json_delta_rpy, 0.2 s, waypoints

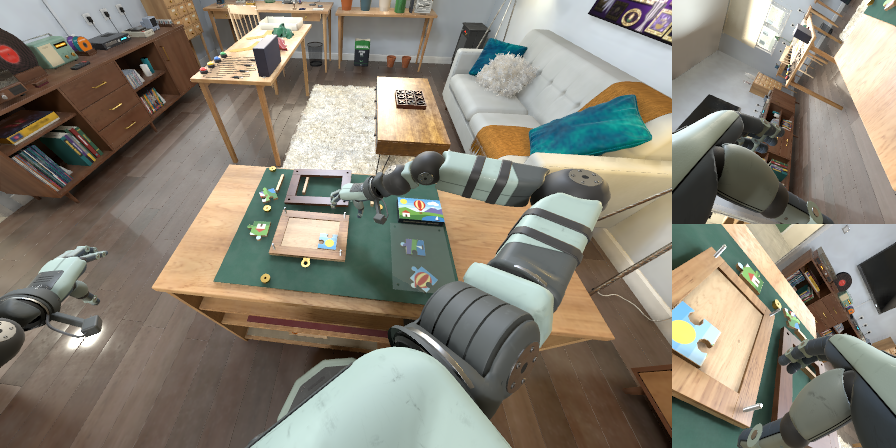R 468 -317 93, 17 0 -98, 82 55 15, 69, tips 13 -2 104, 20 80 105, 6 80 105, -8 34 55. L 558 261 161, 44 4 -90, -84 38 -39, 81, tips 13 10 103, 18 -89 104, 3 -89 105, -11 -90 102. Base. Head -34 52. Camera 116 -43 599, 51 -34 -79, -56 -83 0

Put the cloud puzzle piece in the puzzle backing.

{"right": {"position": {"x": 9.2, "y": -51.2, "z": 5.2}, "rotation": {"roll": -0.2, "pitch": -6.0, "yaw": -13.5}, "thumb": {"thumb_x": -0.7, "thumb_y": -0.6, "thumb_z": -0.1}, "index": {"index_x": 0.0, "index_y": 0.2, "index_z": 0.0}, "middle": {"middle_x": 0.0, "middle_y": 0.2, "middle_z": 0.0}, "ring": {"ring_x": 0.0, "ring_y": 0.5, "ring_z": -0.6}}, "left": {"position": {"x": 0.0, "y": -0.4, "z": 0.1}}, "base": {"forward": -0.1, "left": -0.1, "turn_left": 0.0}}
